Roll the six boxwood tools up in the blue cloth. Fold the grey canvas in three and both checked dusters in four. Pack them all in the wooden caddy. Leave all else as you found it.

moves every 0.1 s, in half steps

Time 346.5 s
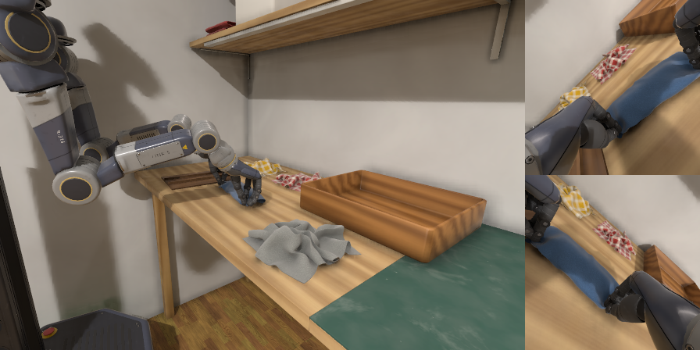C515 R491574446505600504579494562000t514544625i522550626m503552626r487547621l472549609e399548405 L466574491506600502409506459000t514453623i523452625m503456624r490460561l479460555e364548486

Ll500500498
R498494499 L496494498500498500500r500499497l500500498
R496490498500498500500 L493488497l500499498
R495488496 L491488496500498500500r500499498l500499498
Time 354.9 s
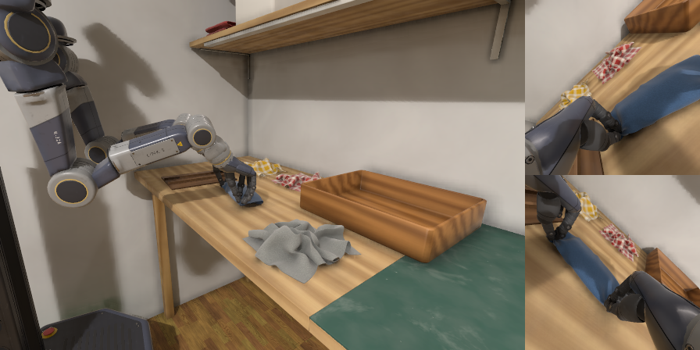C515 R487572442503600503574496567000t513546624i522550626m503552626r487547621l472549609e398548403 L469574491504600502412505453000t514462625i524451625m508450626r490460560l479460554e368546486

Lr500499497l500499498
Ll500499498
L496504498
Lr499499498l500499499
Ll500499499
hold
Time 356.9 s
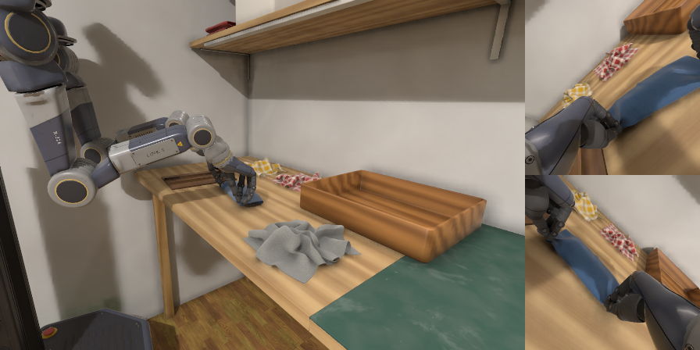C515 R487571442503600503574496567000t513546624i522550626m503552626r487547621l472549609e398548403 L464572488504600502412505453000t514452623i524453625m503456623r490457556l478458551e365547485

L478498490501500503500
L481498489
L481498489
L484498492t502496498i499502499m503498500
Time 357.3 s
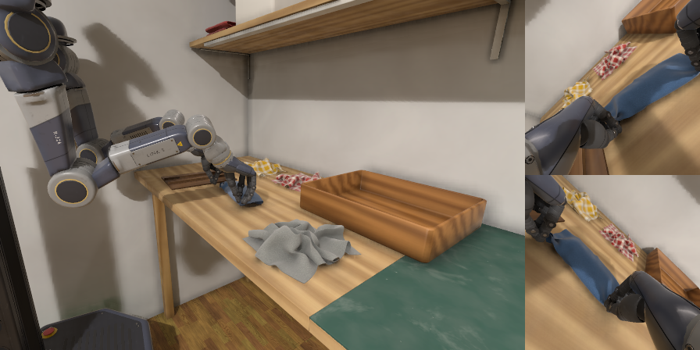C515 R487572442503600503574496567000t513546624i522550626m503552626r487547621l472549609e398548403 L460572486503600502412504453000t514452623i524453625m503456623r490457556l478458551e362548484

L487498494t501501500i500499500m503495501
Lt500503501i500498501m502495502r500501502l501501502
Lt499502500r500502504l501502504
Li500501500r500502505
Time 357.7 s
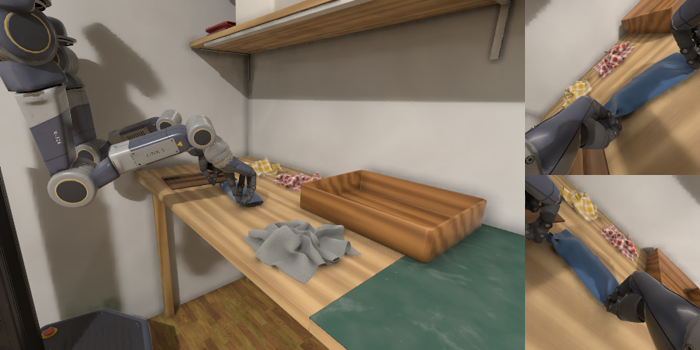C515 R487572442503600503574496567000t513546624i522550626m503552626r487547621l472549609e398548403 L458571485503600502412504453000t516453623i525448626m505453624r490458558l479459553e360549484

Lt499503500m499497502l500501503
Lr500500502l500500502
Lt499502500
hold
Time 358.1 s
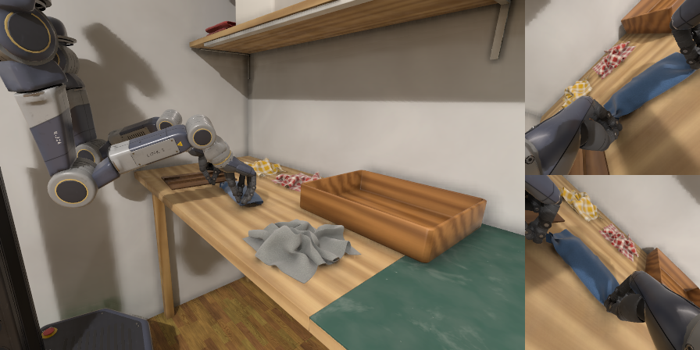C515 R487572442503600503574496567000t513546624i522550626m503552626r487547621l472549609e398548403 L459572485503600502412504453000t516454622i525449626m505453624r490459561l478460556e361549484

L502496501t500502500l500500499
L506488505r500500499
L510484507500502500500t500502500
L511484505m499496502
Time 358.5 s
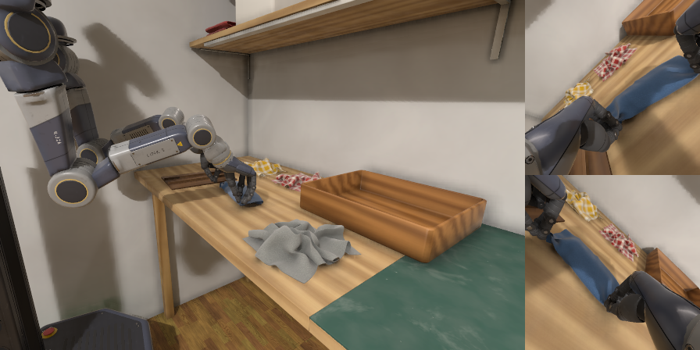C515 R487572442503600503574496567000t513546624i522550626m503552626r487547621l472549609e398548403 L460569486503600502411504454000t516454622i525449626m505453624r490459561l478460555e363548484

L507488503498502499500t500502500
hold
L500496500500500500500
hold
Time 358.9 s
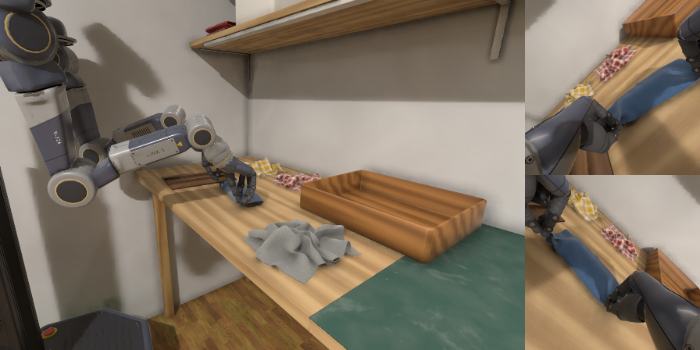C515 R487571442503600503574496567000t513546624i522550626m503552626r487547621l472549609e398548403 L461568487503600501411503454000t515456622i525449626m504450626r490459561l478460555e364548485

hold
Li502497501
Lt501510502i504485503m500493502r500501502l501500501
Lt500532505i503466503m501473505r500502525l503506511
Lt500549502i500455499m500454502r497477555l501496539
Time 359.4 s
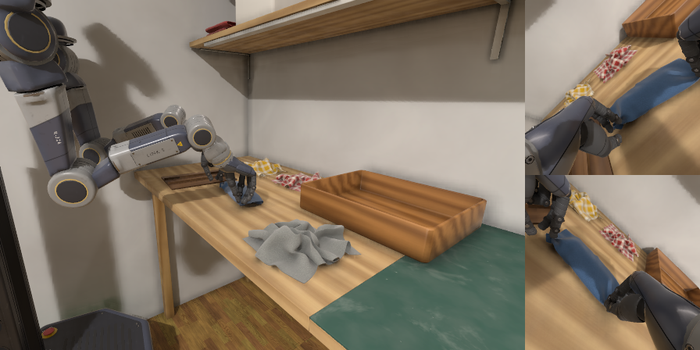C515 R487572442503600503574496567000t513546624i522550626m503552626r487547621l472549609e398548403 L461568486503600501411503454013t516466624i529435629m504441628r491461566l479462558e364548485

Lt500545499i496464497m499455499r496448558l496464552
Lm499472496r497438535l490435536
Li496486496r500454508l494443511
Lt500506498i497491497m500494497r501479498l496467494
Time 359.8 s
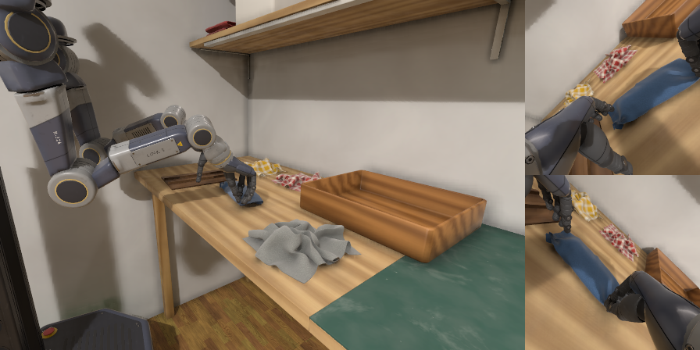C515 R487572442503600503574496567000t513546624i522550626m503552626r487547621l472549609e398548403 L461568486503600501411503454096t516511623i524397625m503397627r487399623l472404606e364548485

Lt500503499i497494498m501496499r501490498l500488495
Lt499493501i498503501m501500499r500501499l500502501
L499498502t499483502i499512501m501511500r500511500l500510504
L501500503t500483502r500512500l500510505
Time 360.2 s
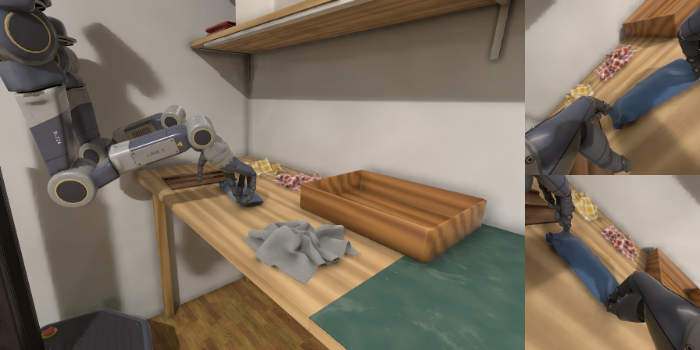C515 R487572442503600503574496567000t513546624i522550626m503552626r487547621l472549609e398548403 L461568487503600501411503454084t515501624i521404626m504401626r488402622l472406607e364548485

L504500502t500487501i500510500m500511500r500512500l500509503
L504498502t500489500i500509500m500511500r500512500l500511502
L504498502t500489500i500510500m500512500r500512500l500514501
L503500504500502500500t500489500i500509500m500512500r500512500l500512500
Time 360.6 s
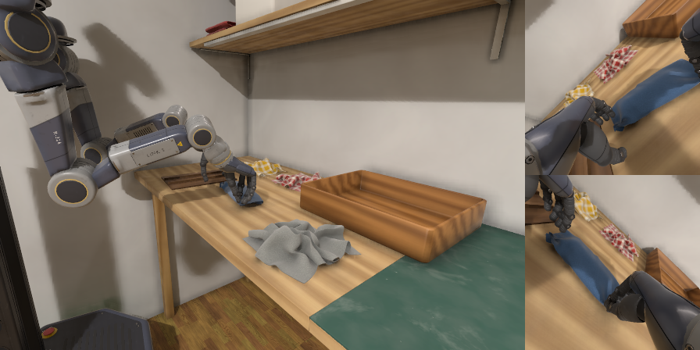C515 R487572442503600503574496567000t513546624i522550626m503552626r487547621l472549609e398548403 L463568487503600501411503455057t515487625i521416626m504415626r488417622l472420610e365547485

L503498504t500490500i500509500m500512500r500512500l500510500
L505498503t500492500i500511500m500512500r500512500l500504500
L505498503501500498500t500492500i500512500m500512500r500505500l500504500
L505498504t500497499i500507499m500506499r500505500
